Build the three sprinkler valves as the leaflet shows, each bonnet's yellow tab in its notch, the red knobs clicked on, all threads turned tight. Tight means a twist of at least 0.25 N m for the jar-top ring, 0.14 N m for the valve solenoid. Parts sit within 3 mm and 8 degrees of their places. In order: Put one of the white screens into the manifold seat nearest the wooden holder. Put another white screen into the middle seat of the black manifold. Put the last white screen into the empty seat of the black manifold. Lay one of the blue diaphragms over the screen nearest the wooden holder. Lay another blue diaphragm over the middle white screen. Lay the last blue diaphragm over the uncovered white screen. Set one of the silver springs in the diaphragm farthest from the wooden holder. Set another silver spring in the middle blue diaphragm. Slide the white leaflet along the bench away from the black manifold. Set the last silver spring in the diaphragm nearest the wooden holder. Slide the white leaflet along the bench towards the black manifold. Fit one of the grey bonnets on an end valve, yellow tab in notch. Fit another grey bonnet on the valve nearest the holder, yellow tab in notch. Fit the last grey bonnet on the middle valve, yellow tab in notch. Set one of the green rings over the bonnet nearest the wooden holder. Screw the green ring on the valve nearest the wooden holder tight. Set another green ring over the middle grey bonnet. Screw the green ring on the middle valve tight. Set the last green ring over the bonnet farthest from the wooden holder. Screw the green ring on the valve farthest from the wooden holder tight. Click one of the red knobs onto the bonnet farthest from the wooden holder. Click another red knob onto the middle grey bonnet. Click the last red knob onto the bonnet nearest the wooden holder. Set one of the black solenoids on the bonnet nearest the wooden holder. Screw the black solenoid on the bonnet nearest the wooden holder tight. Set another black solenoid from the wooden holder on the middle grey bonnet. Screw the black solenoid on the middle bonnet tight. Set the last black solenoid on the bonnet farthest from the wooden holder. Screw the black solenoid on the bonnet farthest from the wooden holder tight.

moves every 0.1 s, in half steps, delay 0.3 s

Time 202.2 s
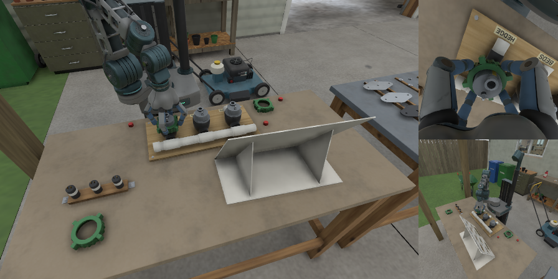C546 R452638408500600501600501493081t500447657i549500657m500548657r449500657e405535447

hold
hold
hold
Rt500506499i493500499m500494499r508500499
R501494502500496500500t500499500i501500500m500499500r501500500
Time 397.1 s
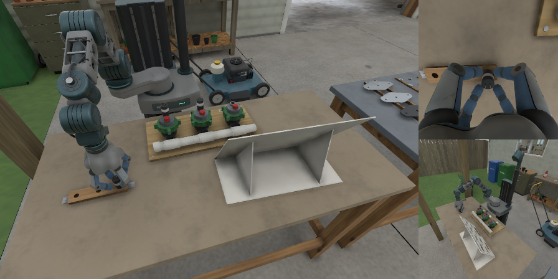C546 R416647347500600500585499447040t500470658i529500657m500529658r471500657e404553412

hold
Rt500509500i488500500m500488500r512500500
Rt500503497i496500497m500495497r505500497
Rt500506495i492500495m500490494r509500494
Rt500509495i489500493m500487492r513500492
Rt500508496i488500494m500486493
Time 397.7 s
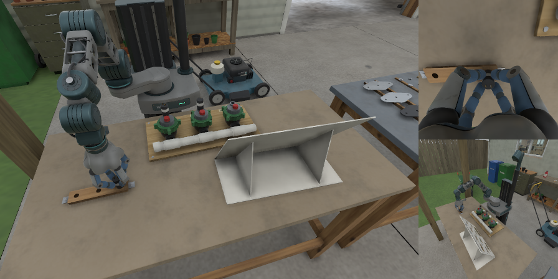C546 R416647347501600500585499447023t500480659i521500659m500522659r479500659e404553412

hold
hold
R500484500
R504466502
R519454514
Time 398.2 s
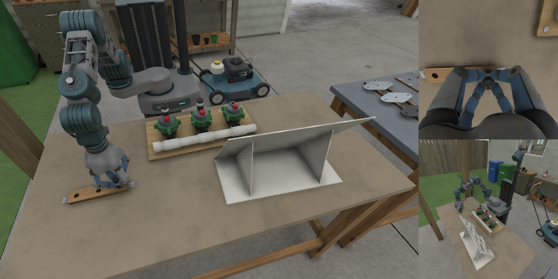C546 R416647347500600500585499447021t500480657i520500657m500521657r479500657e404553412

R536448529500498500500t500508496i488500494m500486493r514500493e507482532
R557450546501488502500t500509496i486500493m500484492r516500492
R572454560501478502500t500510495i485500492m500483491r517500491
R582460565500464500500
R582462565502454499500
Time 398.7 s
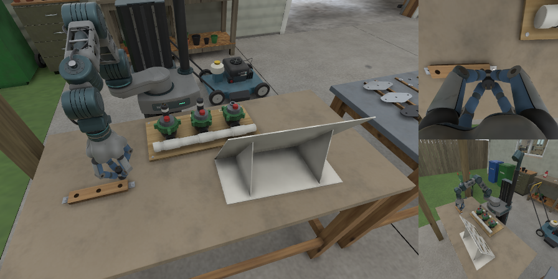C546 R421637351500600500585500448021t500480657i520500657m500521657r479500657e404549417

R581464566502442499500
R582466565502432499500
R583468567501428502500
R582468565501428502500
R582468565502428499500
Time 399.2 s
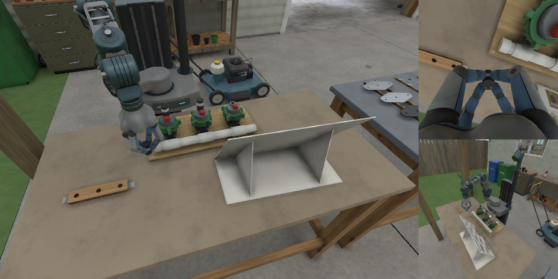C546 R443626369500600499599500487021t500480656i520500657m500520657r480500657e409542430

R582470565502428499500
R583472567502428499500
R583472567500428500500
R583472567500430500500
R584474569502430499500e534506501
